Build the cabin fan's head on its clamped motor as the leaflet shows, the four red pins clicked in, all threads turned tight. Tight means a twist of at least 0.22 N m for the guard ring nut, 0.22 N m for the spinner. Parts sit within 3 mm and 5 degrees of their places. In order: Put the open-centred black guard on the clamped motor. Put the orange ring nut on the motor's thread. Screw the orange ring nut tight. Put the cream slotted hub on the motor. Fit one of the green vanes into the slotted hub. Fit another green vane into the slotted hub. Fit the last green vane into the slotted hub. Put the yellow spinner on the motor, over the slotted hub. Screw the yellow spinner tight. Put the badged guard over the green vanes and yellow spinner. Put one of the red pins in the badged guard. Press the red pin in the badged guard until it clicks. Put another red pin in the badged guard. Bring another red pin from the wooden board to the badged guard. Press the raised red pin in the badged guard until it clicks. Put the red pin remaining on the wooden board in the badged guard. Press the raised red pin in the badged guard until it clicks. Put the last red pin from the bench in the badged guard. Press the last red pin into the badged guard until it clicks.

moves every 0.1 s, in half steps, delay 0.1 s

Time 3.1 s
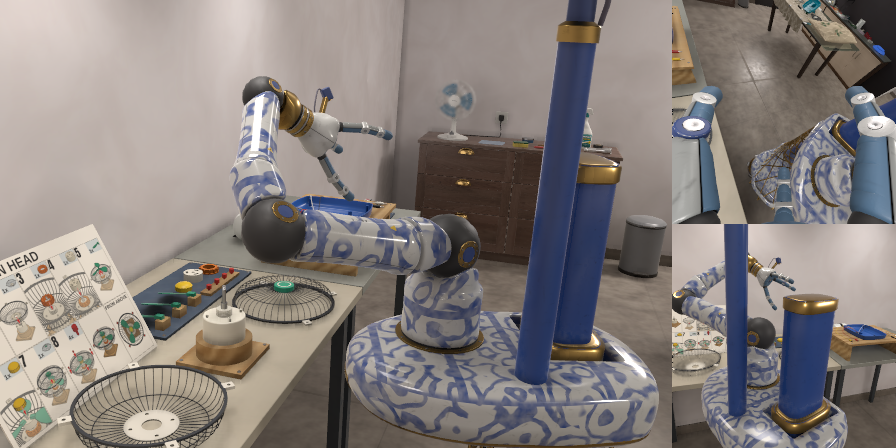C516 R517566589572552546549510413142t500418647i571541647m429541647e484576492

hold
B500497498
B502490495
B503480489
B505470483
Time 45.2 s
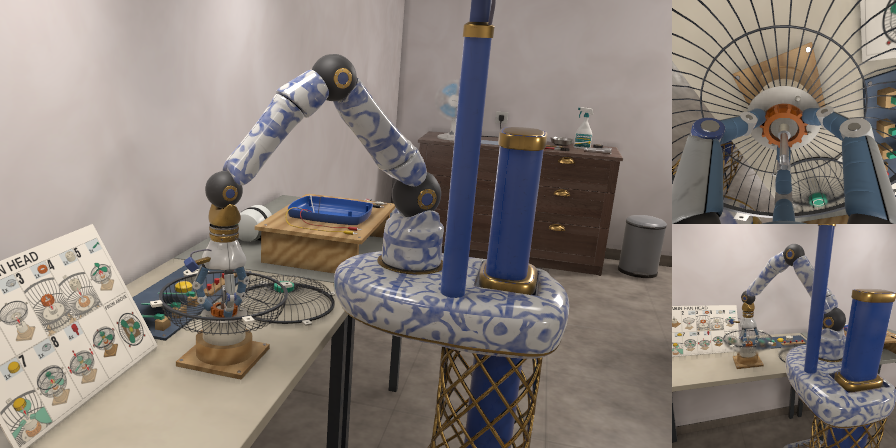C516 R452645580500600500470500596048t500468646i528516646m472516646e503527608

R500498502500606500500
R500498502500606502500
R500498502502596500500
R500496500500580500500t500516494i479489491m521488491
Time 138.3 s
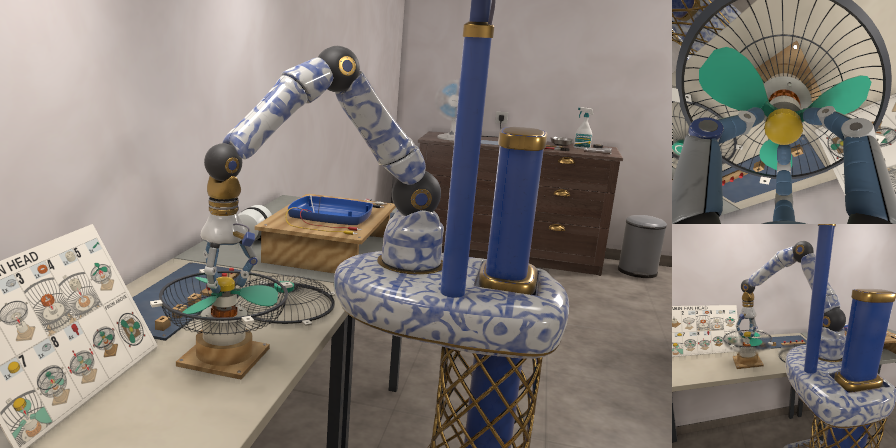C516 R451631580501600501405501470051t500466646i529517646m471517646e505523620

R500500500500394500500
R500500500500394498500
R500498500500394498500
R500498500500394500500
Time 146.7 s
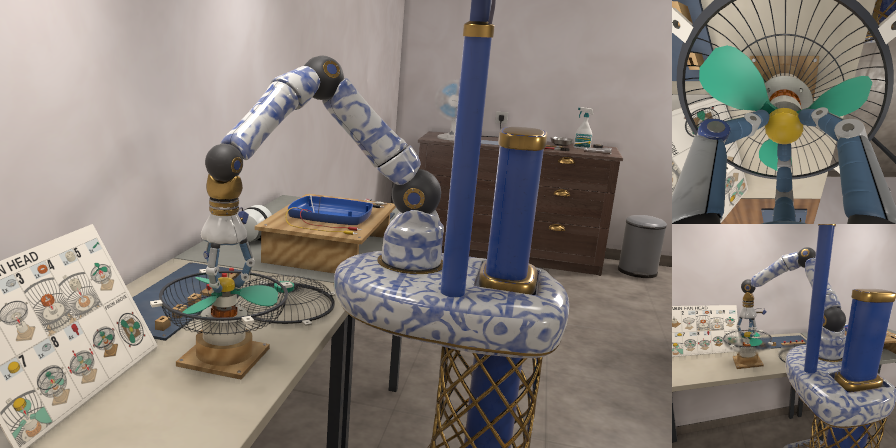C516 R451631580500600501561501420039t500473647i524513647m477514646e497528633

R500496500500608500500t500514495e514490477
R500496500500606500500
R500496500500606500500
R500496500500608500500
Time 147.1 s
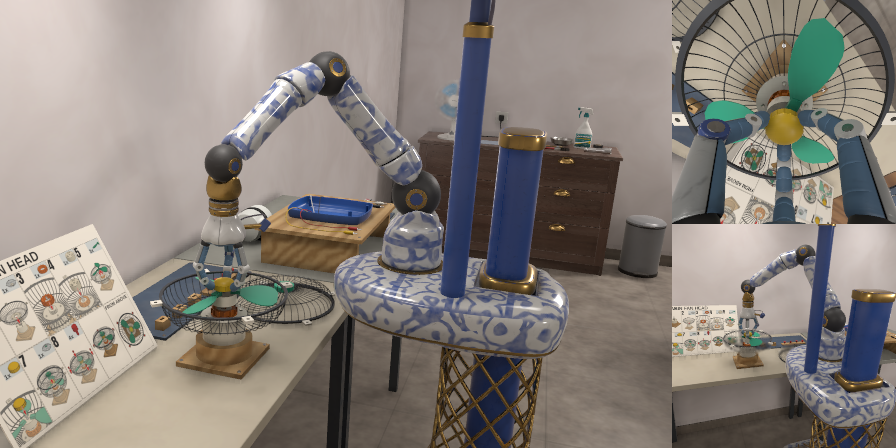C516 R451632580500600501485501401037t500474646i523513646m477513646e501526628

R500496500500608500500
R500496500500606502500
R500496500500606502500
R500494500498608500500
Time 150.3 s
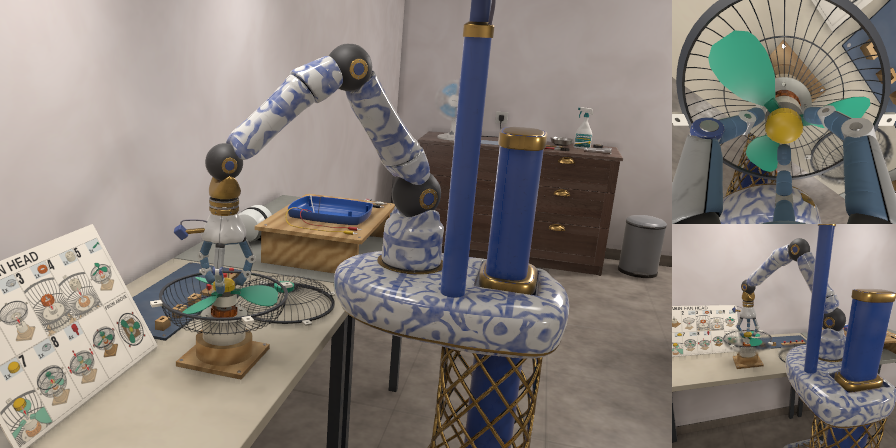C516 R452631580500600500494500600052t500466647i530517647m471517646e511521609

R500498500500392500500
R500500500500394500500
R500500500500394500500
R500500500500394500500
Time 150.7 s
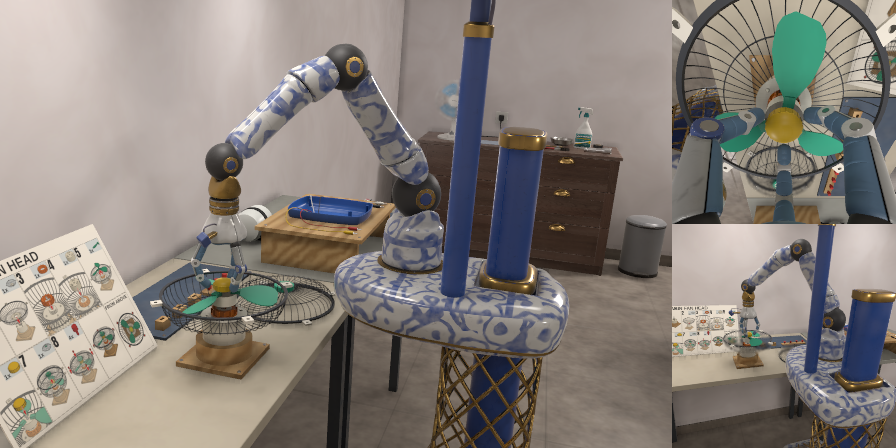C516 R452631580500600500424500565052t500466647i530517647m471517646e509522613

R500500500500394498500
R500498500500394498500e484508529
R498500500500394500500
R500500502500394500500
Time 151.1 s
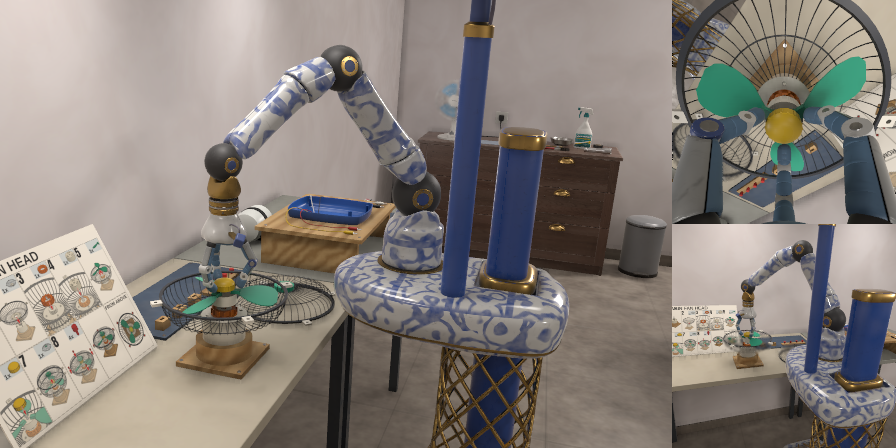C516 R451631579500600500400500492052t500466647i530517647m471517646e506523619

R502500500500392500500
R500500500500394498500
R500500500500394498500
R500500500500394500500
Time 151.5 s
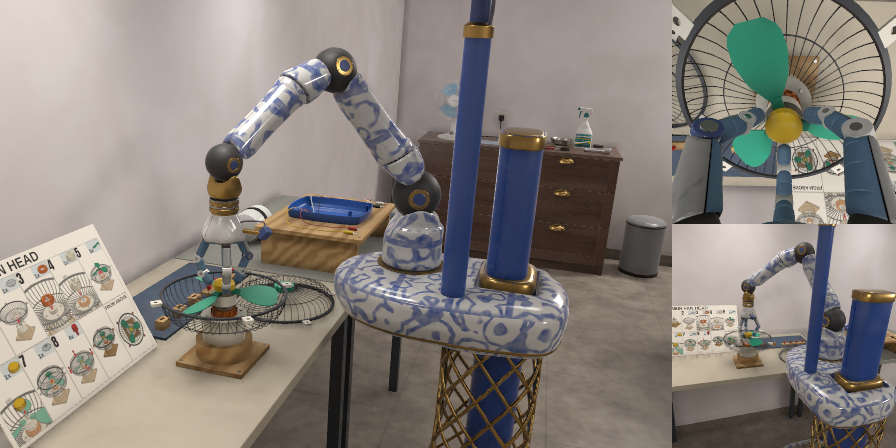C516 R452631580500600501436501423052t500466647i530517647m471517646e503524624

R502498500500394500500
R502500500500394500500
R500500500500394500500
R500500500500392500500e480518531
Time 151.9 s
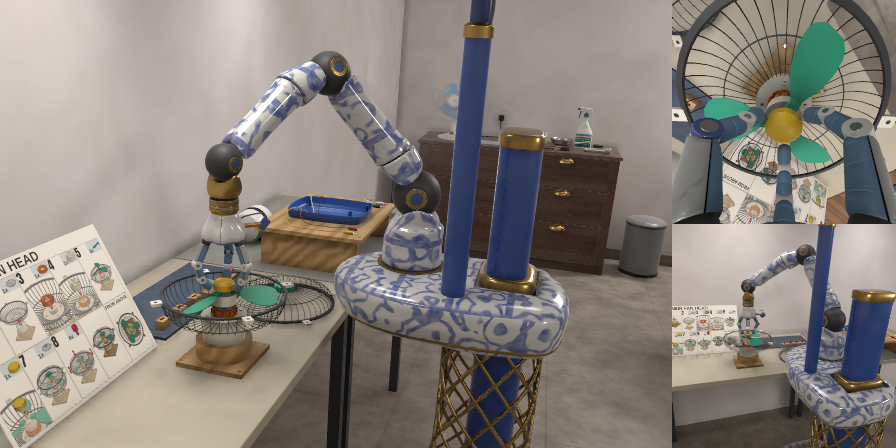C516 R452631580500600500509500400052t500466647i530517647m471517646e500526629

R500500500500394500500
R498500500500402500500
R500500500500414500500t500502500i498500500m501499500
R500500500500442500500t500505500i496498500m503498500
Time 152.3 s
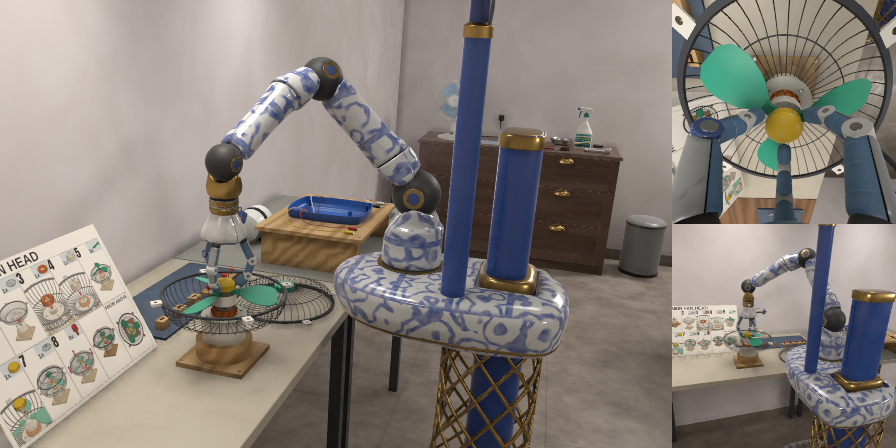C516 R451631580500600500576500435052t500466647i530517647m471517646e496530635

R500500502500470500500t500505500i496498500
R502498500500488500500t500505500i496498500m503498500
R502498500500500500500t500505500i496498500m503498500
R500500500500536500500t500501500i496498500m503498500
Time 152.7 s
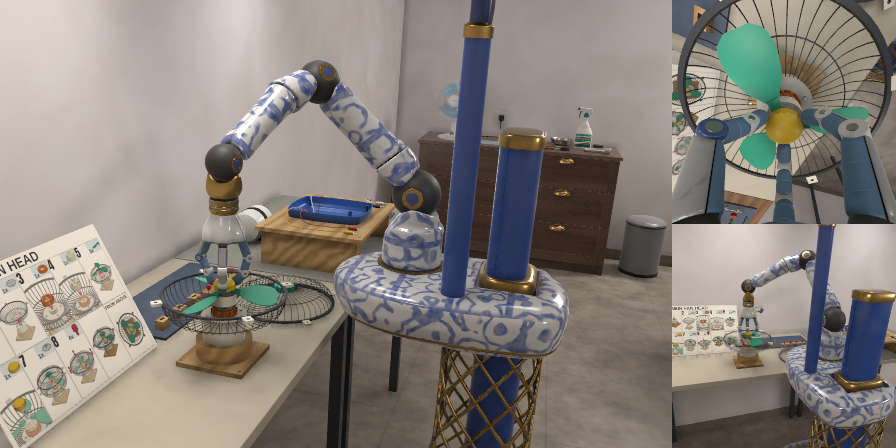C516 R451631580500600500592500460044t500471647i526515647m473516646e495532638

R500500500500578500500i496497500m503498501
R500500498500600500500t500505498i495497498m504497499
R500500500500606500500t500511496i488494495m510493496
R500500500500608500500t500517494i482491492m516490492
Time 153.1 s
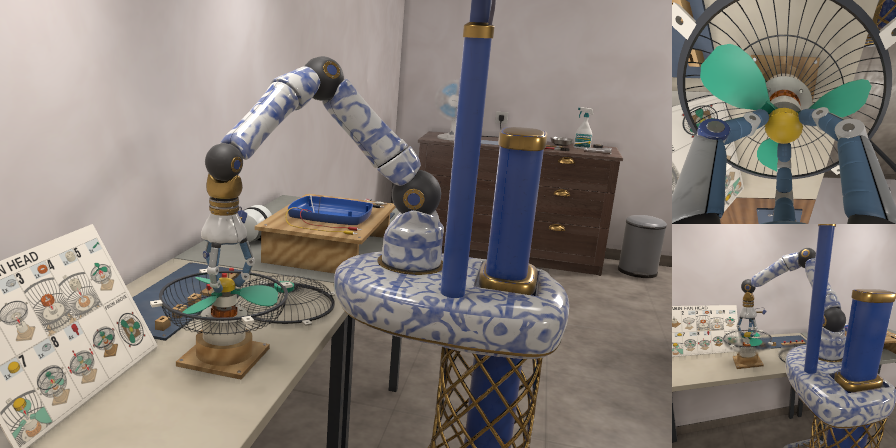C516 R452631580500600501564500423041t500472647i525513647m475515647e497529634

R500498500500608500500t500516494i481491491m516489492
R500498500500608500500i482491492
R500498500500608500500e512490477
R500496500500606502500
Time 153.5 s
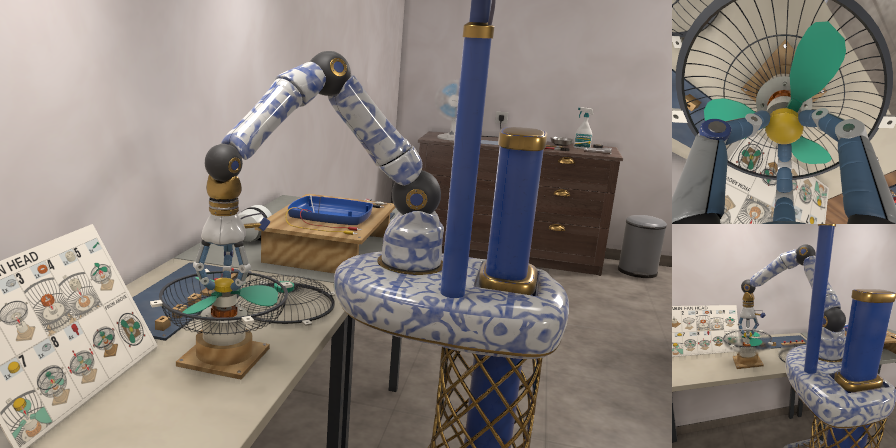C516 R452631580501600500489500401038t500474646i523513646m477515646e501526627

R500496500500606502500
R500496500500608500500
R498498500500608500500
R498496500500606500500
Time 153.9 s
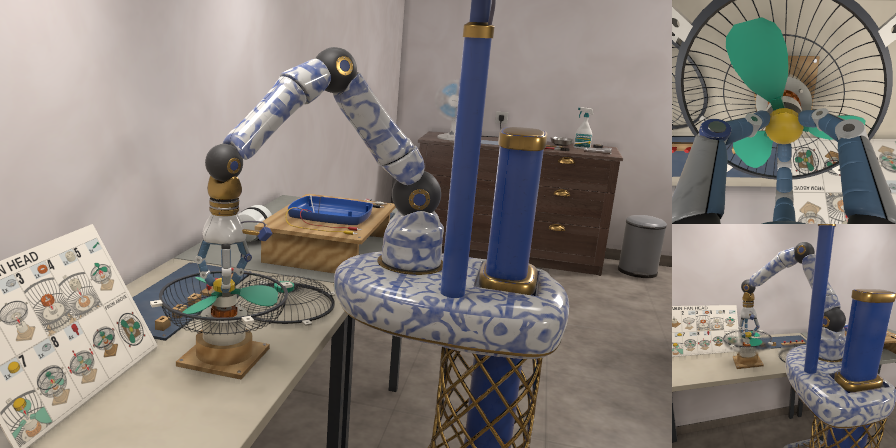C516 R452631580500600500421500438038t500474646i523514646m477514646e504524622

R500496500500606500500
R500496500500608500500
R500496500500608502500
R500496500500606502500
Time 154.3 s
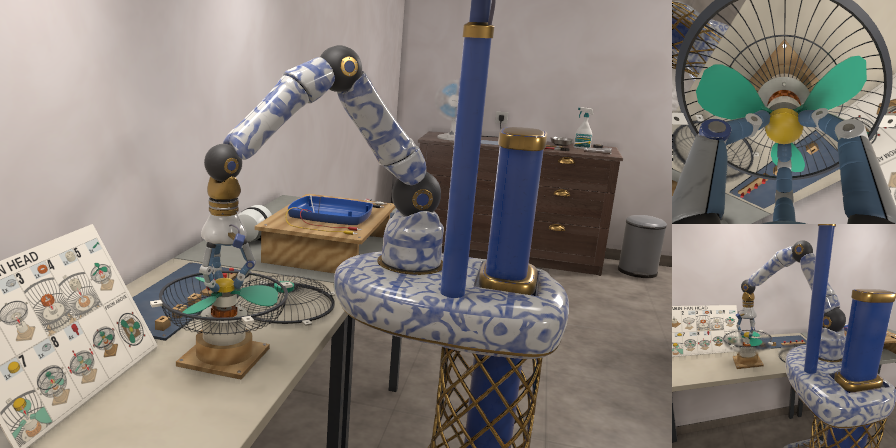C516 R452631580501600500401501513038t500474647i523513646m477514646e507523617

R500496500500606500500
R500496502500608500500
R500496502500608500500m515488492
R500496500500608500500
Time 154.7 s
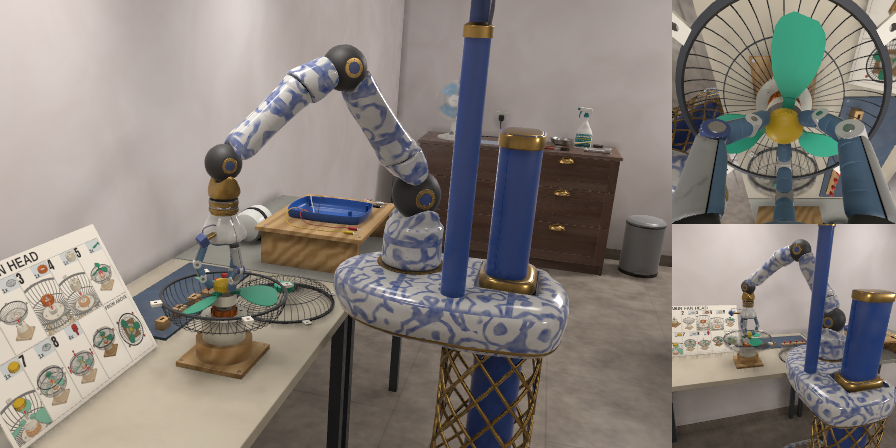C516 R451631580500600500440500580038t500473647i523513646m476514646e509522612

R500496500500606500500
R500496500500606502500e509498485
R502496502502606502500
R502496502500598500500
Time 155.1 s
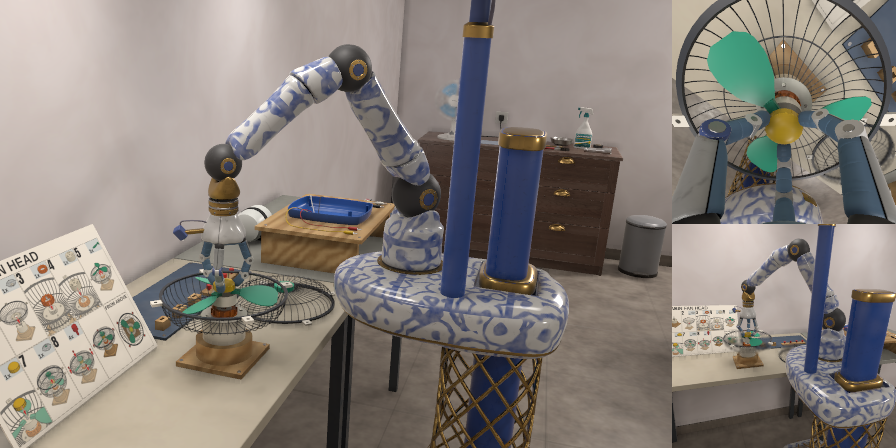C516 R451631580500600500515500599038t500474647i523514646m476514646e511522608

R502496500500586500500t500513496i486491494m514490494
R502496500500558500500t500505498i494496498m506496498
R500496500500528500500t500499500i500501500m499500500
R500496500500510500500i500501500m499500500
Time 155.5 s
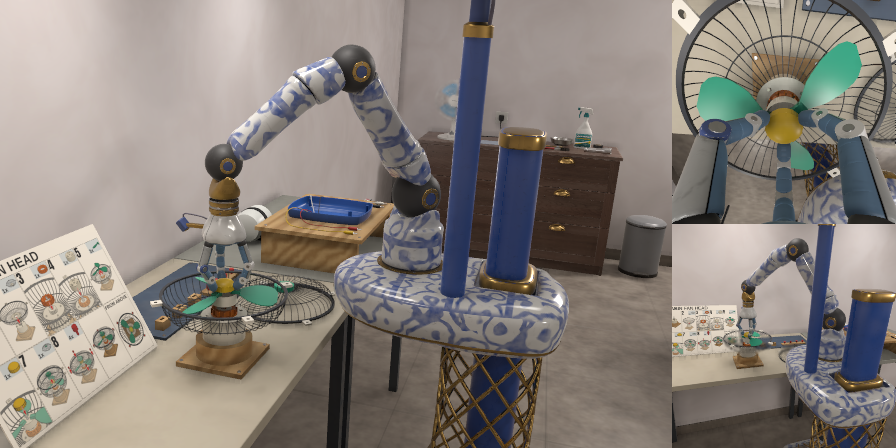C516 R451631580500600500569500572039t500473647i524513647m476514646e513522605

Rt500499500i501501500m498500500
Rt500498500i501501500m498501500
Rt500495500i503502500m496502500
Ri504502500
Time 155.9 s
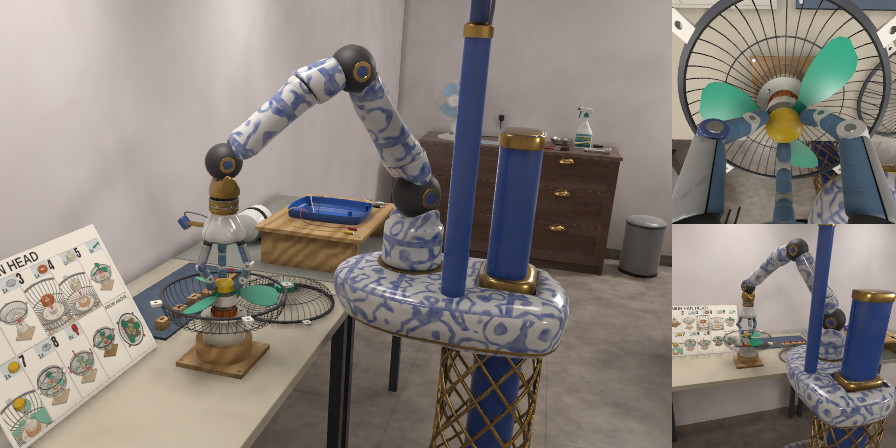C516 R451631580500600500572500569043t500471647i525515647m474515647e513522604

Rm498501500
R500500500500468500500
R500500500500424500500
R500500502500400500500
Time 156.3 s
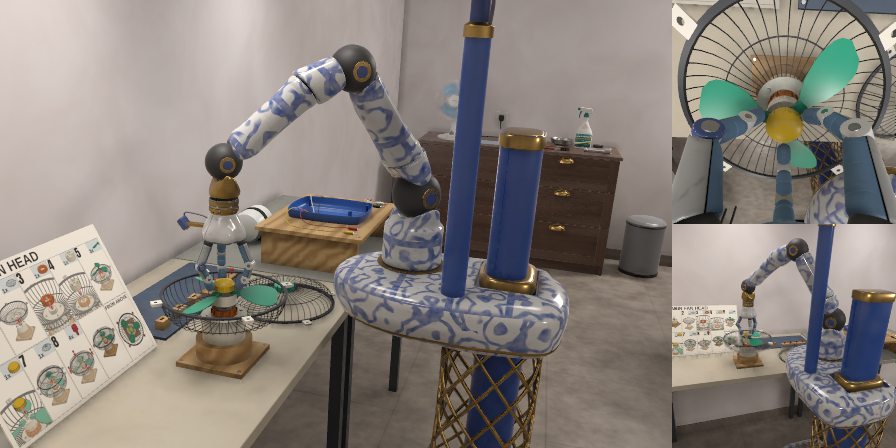C516 R451631579500600500566500575051t500467647i529517647m471517647e513522605

R500500502500394500500
R500500500500392500500
R500500500500392500500
R500500502500394498500
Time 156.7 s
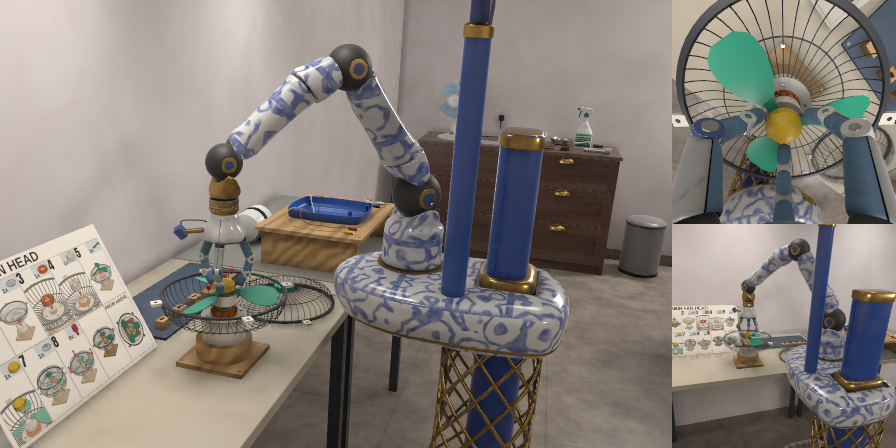C516 R451631580500600500495500600051t500466647i529517647m471517647e511521609

R500498502500394498500
R500498500500392500500
R500500500500392500500
R500500500500392500500
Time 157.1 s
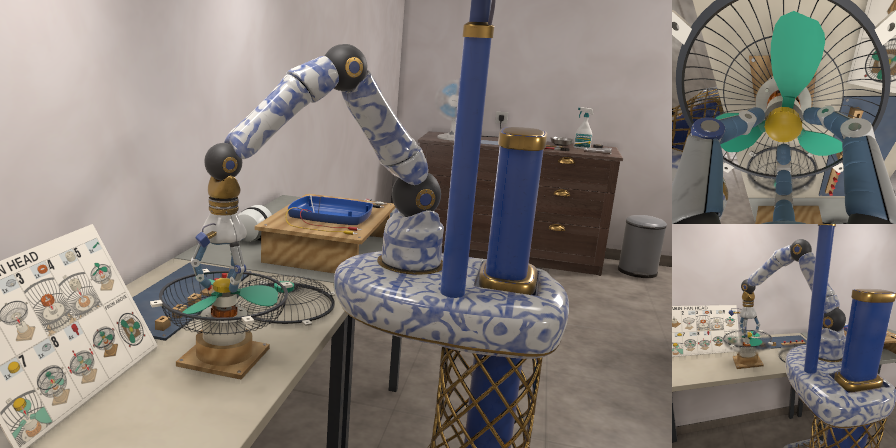C516 R451631580500600500425500566052t500466647i529517647m471517647e509522614

R500500500500394500500
R500500500500394500500
R500500500500392498500
R500498500500392498500e482508529
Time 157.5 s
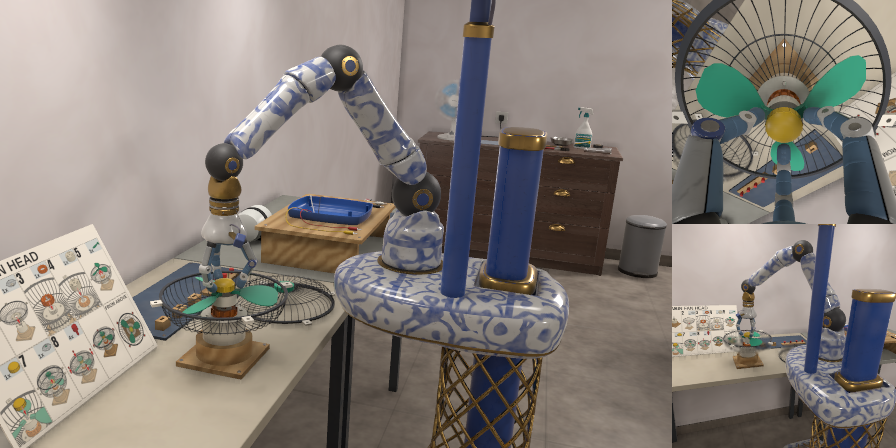C516 R451631580500600500400500493052t500466647i529517647m471517647e506522618

R500500500500392500500
R500500500500394500500
R502500500500394500500
R500500500500392500500
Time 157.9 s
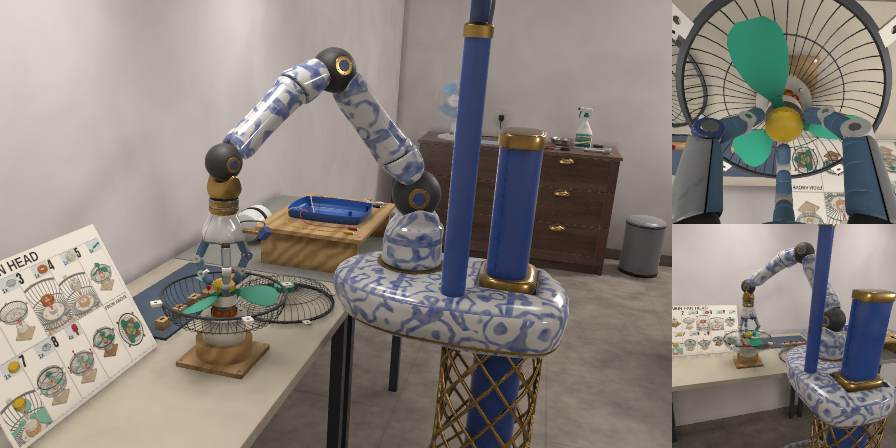C516 R451631580500600500436501423052t500466647i529517647m471517647e503524624

R500500500500392500500
R500500500502394500500
R500500500502394500500
R500498500500392498500
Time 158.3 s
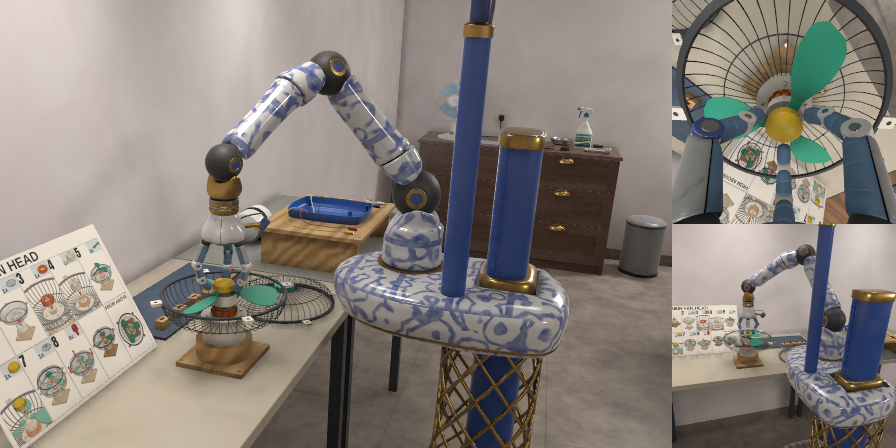C516 R451631580500600501510501401052t500466647i529517647m471517647e500526629

R500500500500392498500e478520536
R500500500500402500500
R500500500500414500500t500502500i498499500m501500500
R502500500500438500500t500506500i495497500m505498500
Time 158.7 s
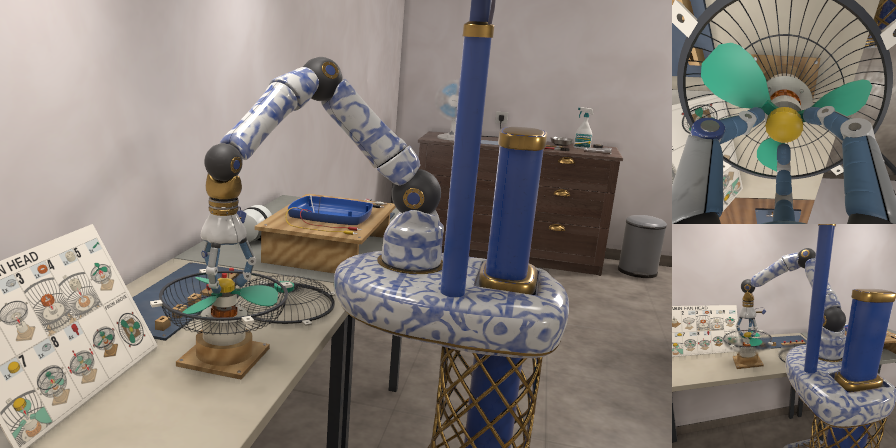C516 R451631580500600501577500436052t500466647i529517647m471517647e496530635

R500500500500466500500
R500500500500486500500t500506500i495497500m504497500
Rt500506500i495497500m504497500
R502500500500532500500t500501499i499499499m504497500
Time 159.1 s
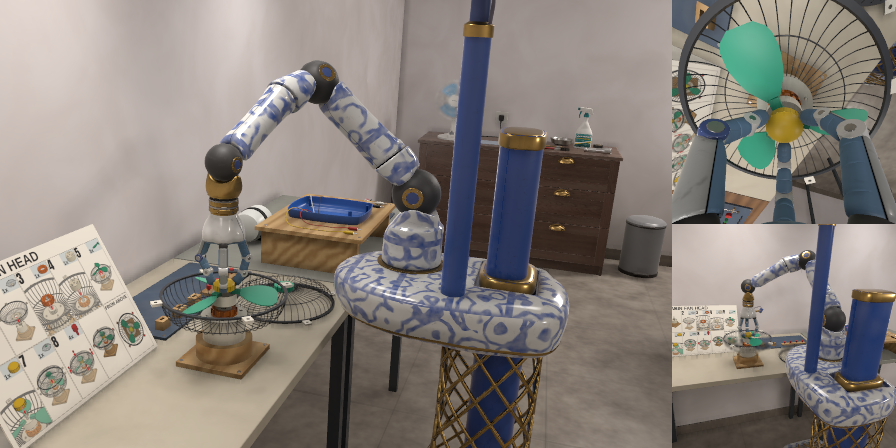C516 R451631580500600501593500463042t500472647i525515647m475515647e494532638

R500500500500576500500t500505498i494496497m505497498
R500500500500602500500t500511495i487492494m512493495
R500498500500610500500t500517493i480489491m517490491
R500498500500610500500m517490492
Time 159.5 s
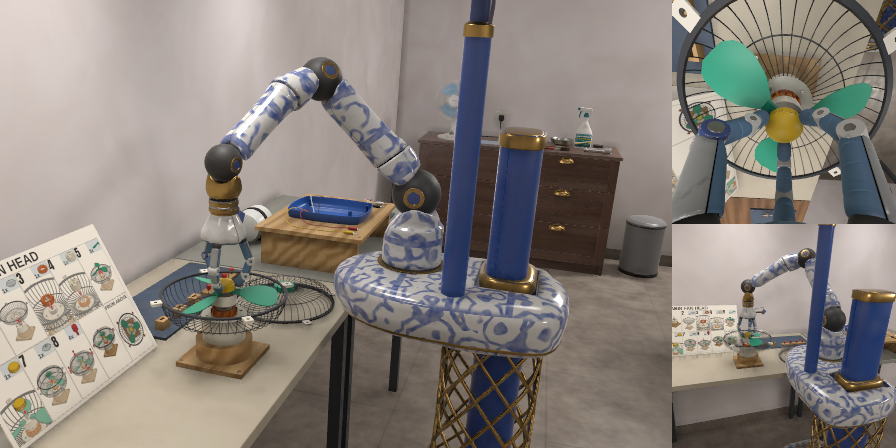C516 R451631580500600501567500426040t500473647i525514647m476514647e497529634

R502498500500610502500
R500498500500610502500
R500496500500610500500t500515494
R500496500500610500500
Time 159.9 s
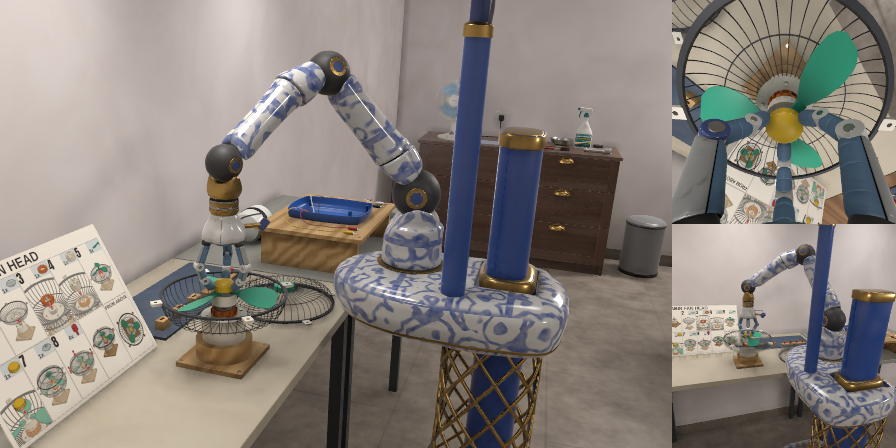C516 R451631580500600501492501400038t500474646i524513646m477514646e501526627

R500498500500610500500
R500496500500610502500e513494481
R500496500500610502500
R500498500500610500500
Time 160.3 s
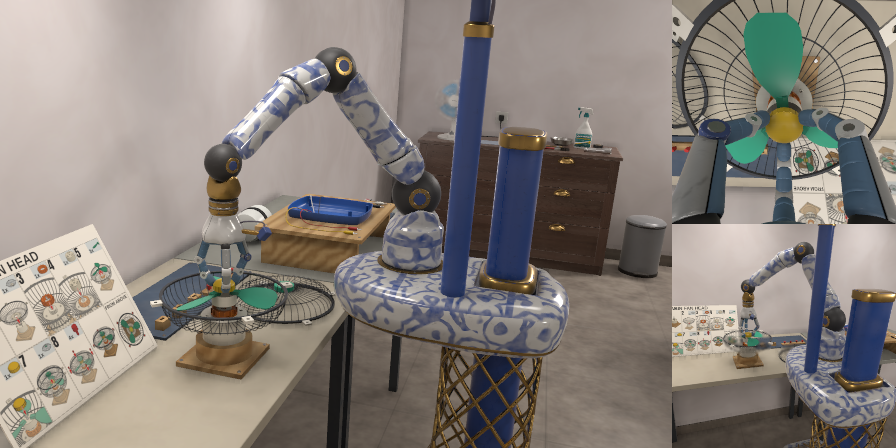C516 R452631580500600501422501438038t500473646i524513646m477513646e504524622

R500498500500608500500
R500496500500608502500
R500496500500610502500
R500498500500610500500
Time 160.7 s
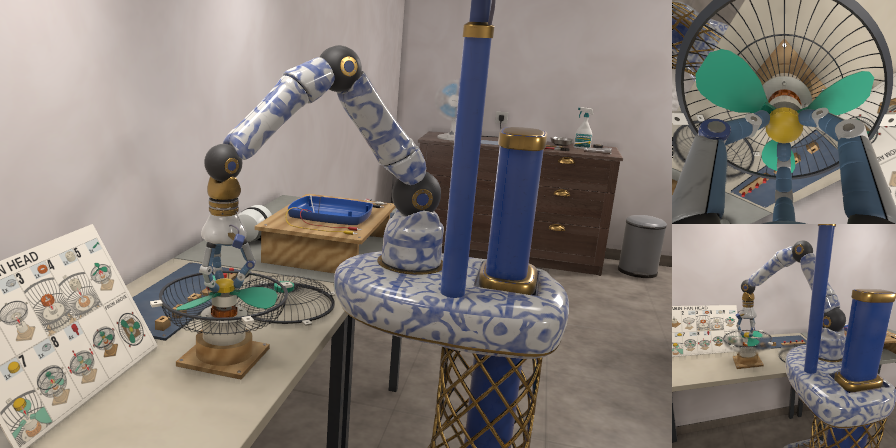C516 R452631580500600501401500514038t500473646i524513646m477513646e506523617

R500496500500610500500
R500496500500602502500
R500496500500590502500
R500496500500560502500
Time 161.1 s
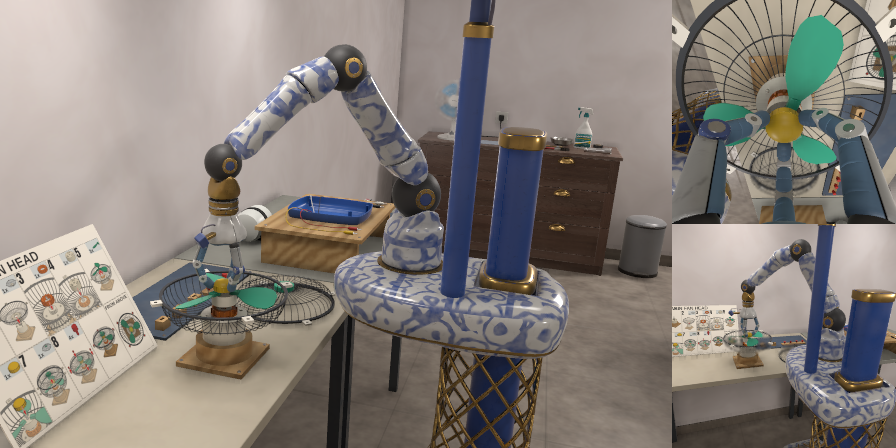C516 R452631580501600500441500581038t500473646i524514646m477513646e509522612

R500498500500524500500t500514495i482491492m516490492
Rt500511496i486493494m512492494
R500496502500500500500t500513496i484492494m514491494
Rt500512496i485492494m514492494
